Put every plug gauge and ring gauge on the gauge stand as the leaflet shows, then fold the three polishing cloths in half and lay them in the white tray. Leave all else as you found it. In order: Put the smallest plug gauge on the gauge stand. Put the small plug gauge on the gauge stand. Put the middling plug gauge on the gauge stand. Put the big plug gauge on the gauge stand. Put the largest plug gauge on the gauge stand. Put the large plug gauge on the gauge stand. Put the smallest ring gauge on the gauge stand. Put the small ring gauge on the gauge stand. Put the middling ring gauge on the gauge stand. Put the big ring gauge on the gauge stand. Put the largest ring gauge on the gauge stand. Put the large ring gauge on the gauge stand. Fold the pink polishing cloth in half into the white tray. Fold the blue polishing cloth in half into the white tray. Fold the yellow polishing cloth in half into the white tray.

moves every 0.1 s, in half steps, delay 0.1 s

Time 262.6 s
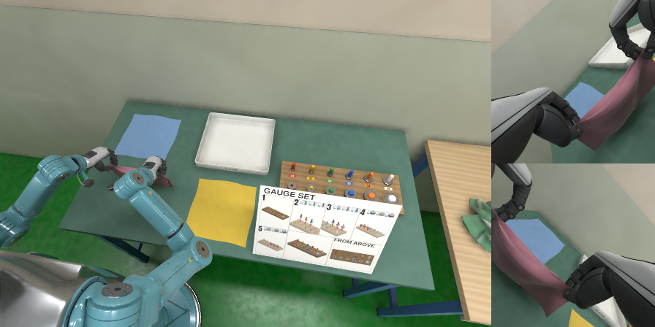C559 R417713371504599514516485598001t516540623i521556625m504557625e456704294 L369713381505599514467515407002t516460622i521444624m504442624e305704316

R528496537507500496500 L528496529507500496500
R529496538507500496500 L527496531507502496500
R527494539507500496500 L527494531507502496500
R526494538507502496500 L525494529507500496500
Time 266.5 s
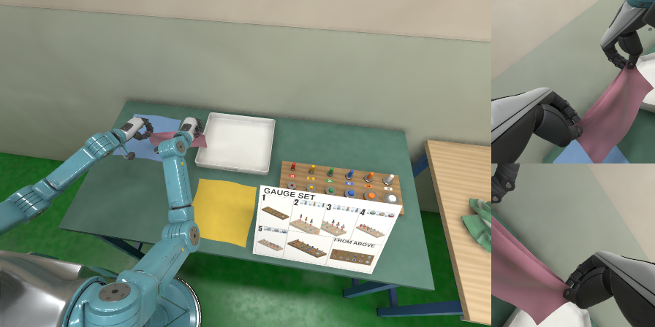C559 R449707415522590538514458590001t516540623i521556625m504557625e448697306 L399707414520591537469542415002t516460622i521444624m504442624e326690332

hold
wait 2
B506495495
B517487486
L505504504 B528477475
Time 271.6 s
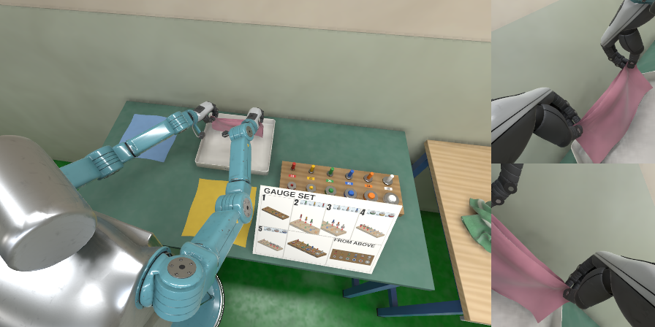C559 R510718436527590535526458587001t516540623i521556625m504556625e488686325 L461719444526590534456542421002t516460622i521444624m504442624e380683364

hold
hold
hold
hold
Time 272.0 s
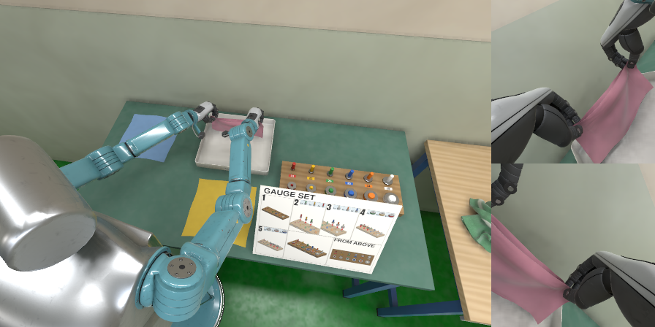C559 R510718436527590535526458587001t516540623i521556625m504556625e488686325 L461719444526590534456542421002t516460622i521444624m504442624e380683364

R500506500 L499506496
R500514497500498500500 L499512490e492506500
R499516490 L498514486e487508501
R499512484 L496512484e486510499
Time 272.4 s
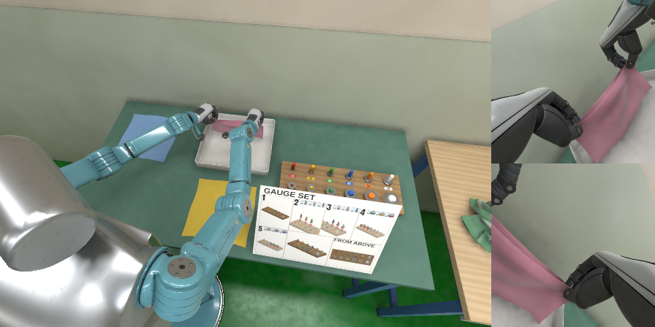C559 R510720435527590535526458587001t516540623i521556625m504556625e489687324 L461721442526590534456542421002t516460622i521444624m504442624e378684364

R496512481 L498512483e489514497
R496512481 L498512483e490516495
R498512483 L498512483e490516493
R499510484 L498512483e490514493
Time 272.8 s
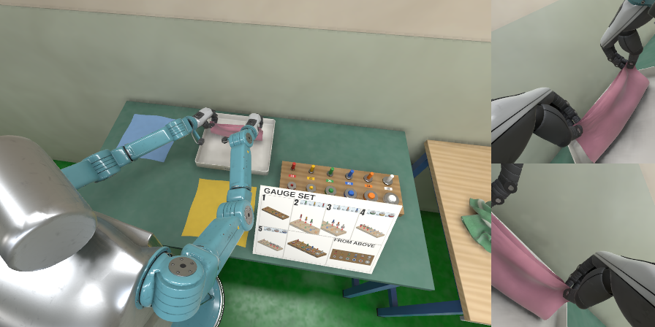C559 R509723431527590535526458587001t516540623i521556625m504556625e489691320 L460723439525590534456542421002t516460622i521444624m504442624e376687363

R498514483 L498512483
R496514484 L496512484
R496514484 L498512486
R498512483 L498512486
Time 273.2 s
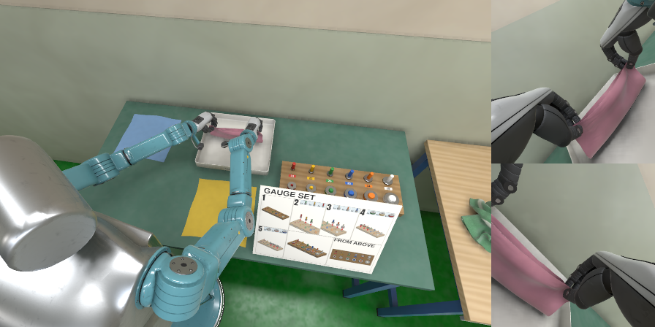C559 R508726428527590535526458587001t516540623i521556625m504556625e490695317 L460726435526590534456542421002t516460622i521444624m504442624e374690362

R498512483 L498512483
R499512484 L496514484
R496514484 L498512486
R496514484 L498514483
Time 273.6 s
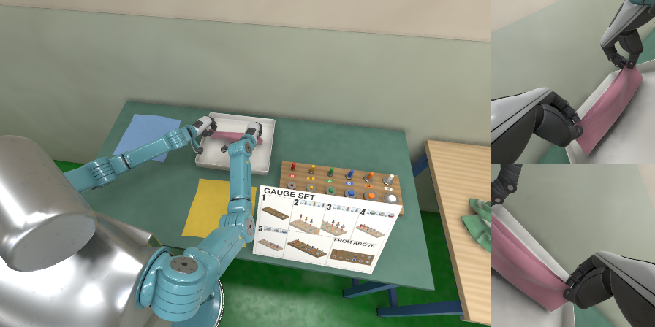C559 R508728424527590535526458587001t516540623i521556625m504556625e490698313 L459728432526590534456542421002t516460622i521444624m504442624e373693360

R498514483 L498514483
R499512484 L496512484
R498514486 L498514486
R496514484 L498514486
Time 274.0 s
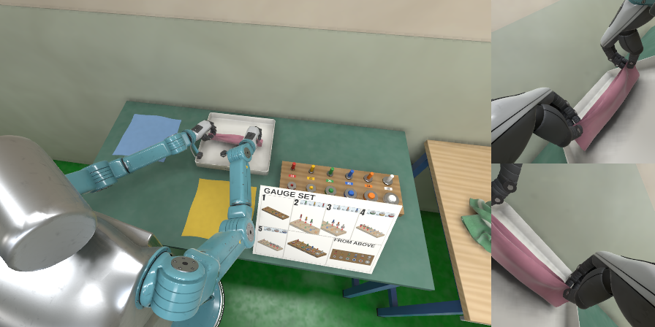C559 R507731421527590535526458587001t516540623i521556625m504556625e490700310 L459731429526590534456542421002t516460622i521444624m504442624e371695358

R496514484 L499514484
R499514484 L496514484
R498514486 L496512484
R496514484 L498514486
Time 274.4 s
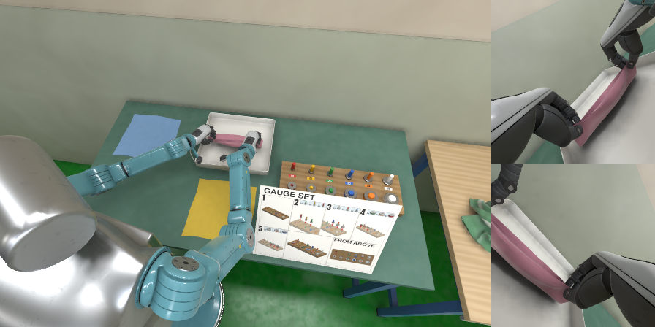C559 R507734417527590535526458587001t516540623i521556625m504556625e490703306 L458734425526590534456542421002t516460622i521444624m504442624e370698356

R496514484 L498516486
R498514486 L498514486
R499514484 L496514484
R499514484 L496514484
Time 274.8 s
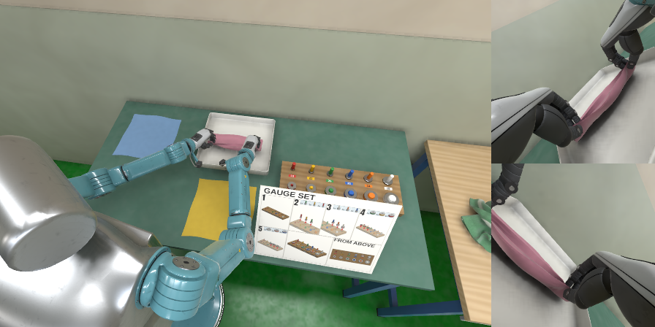C559 R506737414527590535526458587001t516540623i521556625m504556625e490705303 L458737422526590534456542421002t516460622i521444624m504442624e369700353

R498514483 L498512486
R498514486 L499514484
R498514486 L499514484
R498514486 L499512484e495506494
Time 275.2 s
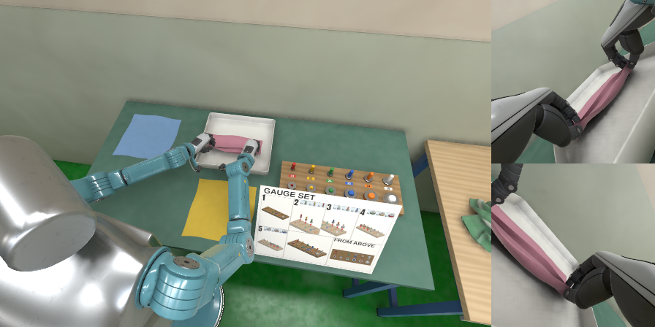C559 R506740411527590535526458587001t516540623i521556625m504556625e490707300 L457740419526590534456542421002t516460622i521444624m504442624e368702351

R498512486 L498512486e493506496
R498512486 L496512487e495506494
L497508491
hold
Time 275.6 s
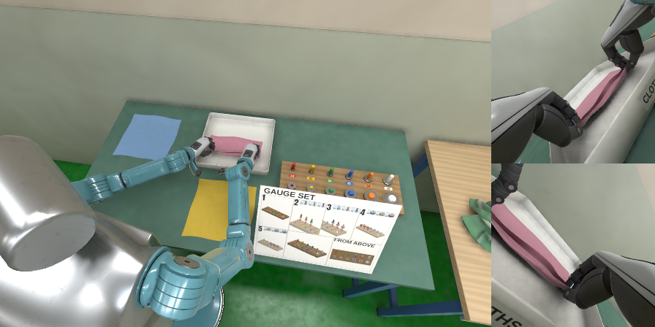C559 R505742408527590535526458587001t516540623i521556625m504556625e489708297 L457742416526590534456542421002t516460622i521444624m504442624e367703350

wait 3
R499500499t500505499i500497499 Lt500499500i500501500
Rt500498500i500502500m500503500 Lt500504501i500497500m500497500
Rt500490501i500508501m500508501 L501498499t500511502i500492501m500493501
Rt500488501i500510501m500509501 Lt499512502i500491501m500492501
Rt500490501i500508500
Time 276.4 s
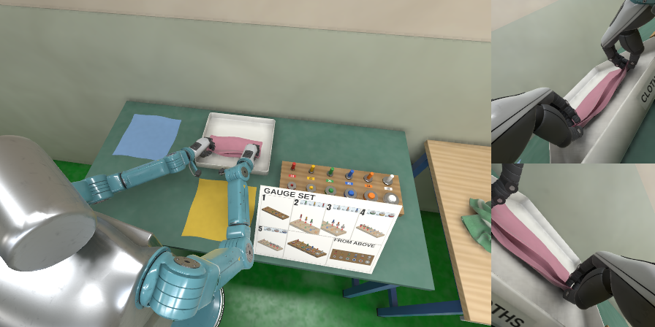C559 R505742408527590535526458587011t515535624i521560625m504561625e489708297 L457742416526590534456542421013t516466623i521439624m504437625e367703350

Lt500505501
Rt500495501
hold
Rt500495500 Lt500502500
R501502499t500495500 Lt500503500
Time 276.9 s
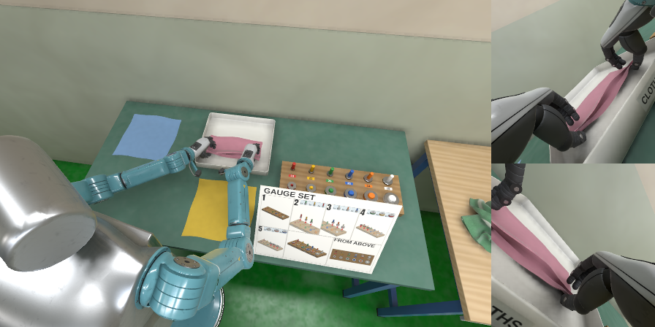C559 R505742408527590535526458587022t515529624i521566625m504566626e489708297 L457742416526590534456542421022t515471624i521434625m504434625e367703350

R501500499 L500500500
hold
R499500499 L499500499
Rt500497501 L499498499
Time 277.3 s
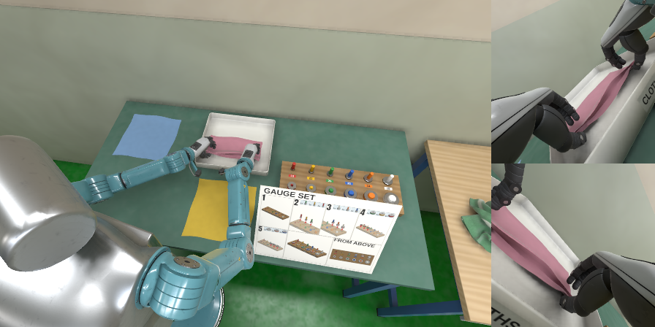C559 R505742408526590535526458587024t515527624i521566625m504566626e490708297 L457742416526590534456542421024t515473624i521434625m504433625e367703350

R499498499
R501498499 L500498500t500500501
R501496499t500499501 L500494497t500499500
R502490496 L499490496
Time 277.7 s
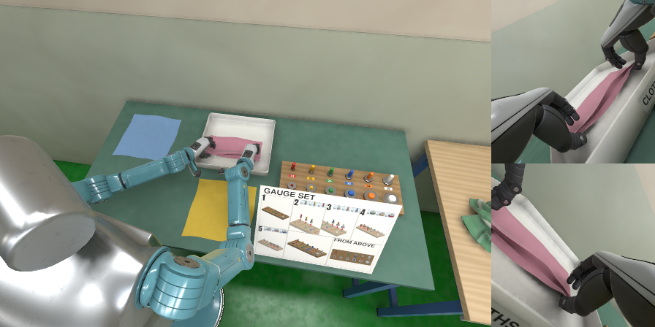C559 R505741408526590535526458587026t515525625i521566625m504566626e490708296 L457741416526590534456542421025t515474625i521434625m504433625e367703350

R499486496t500502500 L499488496
R499486496 L499488496
R499486496t500497499i500505500m500506499e510498496 L499486496t500505500i500494500m500495500
R497484497i500506500e510498496 L497484497
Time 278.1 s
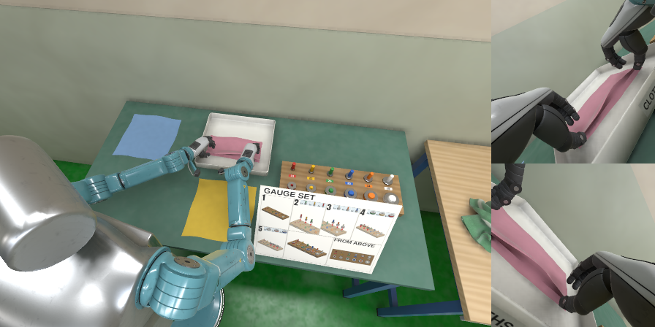C559 R505738406527590535526458587026t515525625i521567625m504567625e491708295 L456738414526590534456542421026t515474624i521433625m504433625e366704350

R496478501m500505500 L497480500
R494472503 L494472503m500498500
R493468504 L491468505
R490468504 L491466505
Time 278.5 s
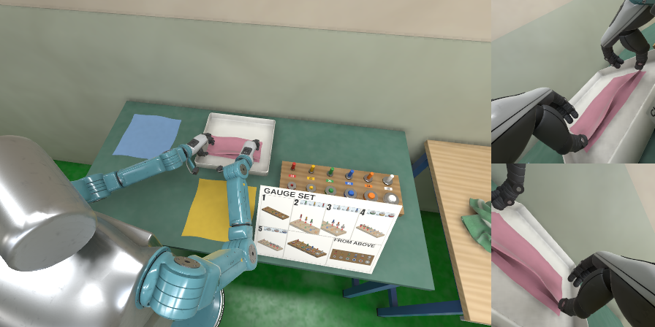C559 R504733407527590535526458587035t515522624i521572625m504572625e492707296 L455733415526590534456542421034t515478624i521428625m504428625e364703351

R491470505 L493468504
R493472504 L493472504
R494478503 L494480503
hold
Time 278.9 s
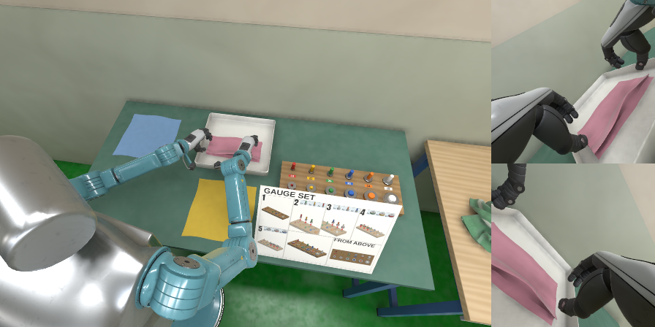C559 R502727408527590535526458587035t515522624i521572625m504572625e492707298 L454727416526590534456542421034t515478624i521428625m504428625e362702353

L500498500
hold
hold
B499504502
B498514508
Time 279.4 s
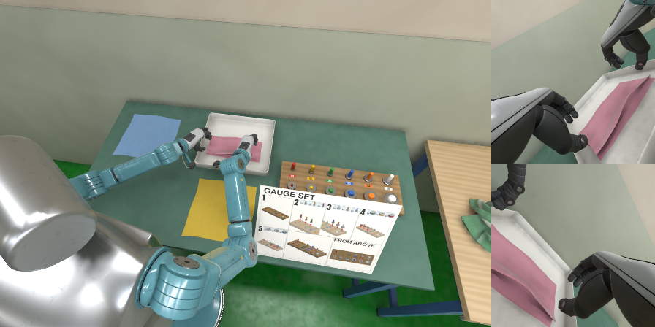C559 R501727408526590535526458587035t515522624i521572625m504572625e491707298 L453727416525591534456542421034t515478624i521428625m504428625e362702353

B497528515
B495542522
B494552527
B493556530
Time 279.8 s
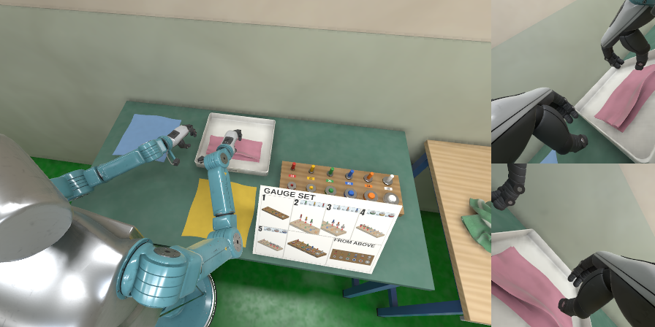C559 R476727417524590537520458589035t515522624i521572625m504572625e473707307 L427727422523591536461542418034t515478624i521428625m504428625e340702354

B493556531
B493552528
B495544524
B496532517
